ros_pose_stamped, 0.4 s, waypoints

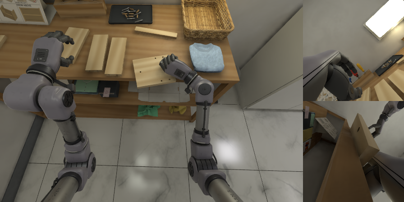R 665 -75 819, 97 23 -11, -18 92 34, 0, tips 14 37 108, 21 53 109, 5 45 65, -12 42 57, -28 40 52. L 581 293 951, 74 4 -68, -68 9 -73, 37, tips 15 -21 124, 23 -73 125, 5 -73 125, -13 -73 121, -33 -73 110. Base. Head 0 66. Camera 220 0 1310, 41 0 -91, 0 -100 0
right_pose: {position: {x: 0.6649, y: -0.0753, z: 0.8189}, orientation: {x: 0.041, y: 0.745, z: 0.190, w: 0.638}}
right_gripper: {position: 0.0000}
right_thumb: {thumb_x: 0.0144, thumb_y: 0.0373, thumb_z: 0.1077}
right_index: {index_x: 0.0214, index_y: 0.0535, index_z: 0.1094}
right_middle: {middle_x: 0.0050, middle_y: 0.0446, middle_z: 0.0648}
right_ring: {ring_x: -0.0117, ring_y: 0.0419, ring_z: 0.0573}
right_little: {little_x: -0.0276, little_y: 0.0398, little_z: 0.0522}
left_pose: {position: {x: 0.5809, y: 0.2929, z: 0.9508}, orientation: {x: -0.623, y: 0.670, z: -0.257, w: 0.310}}
left_gripper: {position: 0.0367}
left_thumb: {thumb_x: 0.0148, thumb_y: -0.0209, thumb_z: 0.1237}
left_index: {index_x: 0.0228, index_y: -0.0725, index_z: 0.1251}
left_middle: {middle_x: 0.0050, middle_y: -0.0725, middle_z: 0.1248}
left_ring: {ring_x: -0.0131, ring_y: -0.0726, ring_z: 0.1215}
left_little: {little_x: -0.0334, little_y: -0.0727, little_z: 0.1097}
base: {forward: 0.0000, left: 0.0000, turn_left: 0.000}
head: {pan: 0.000, tilt: 1.150}

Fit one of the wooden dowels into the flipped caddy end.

right_pose: {position: {x: 0.6627, y: -0.0756, z: 0.8155}, orientation: {x: 0.041, y: 0.745, z: 0.190, w: 0.638}}
right_thumb: {thumb_x: 0.0164, thumb_y: 0.0403, thumb_z: 0.1067}
right_index: {index_x: 0.0214, index_y: 0.0495, index_z: 0.1071}
right_middle: {middle_x: 0.0050, middle_y: 0.0447, middle_z: 0.0648}
right_ring: {ring_x: -0.0115, ring_y: 0.0412, ring_z: 0.0578}
right_little: {little_x: -0.0274, little_y: 0.0398, little_z: 0.0521}
left_gripper: {position: 0.0366}
left_thumb: {thumb_x: 0.0148, thumb_y: -0.0210, thumb_z: 0.1238}
left_index: {index_x: 0.0228, index_y: -0.0728, index_z: 0.1251}
left_middle: {middle_x: 0.0050, middle_y: -0.0722, middle_z: 0.1248}
left_ring: {ring_x: -0.0132, ring_y: -0.0731, ring_z: 0.1220}
left_little: {little_x: -0.0334, little_y: -0.0728, little_z: 0.1097}
base: {forward: 0.0001, left: -0.0001, turn_left: 0.000}
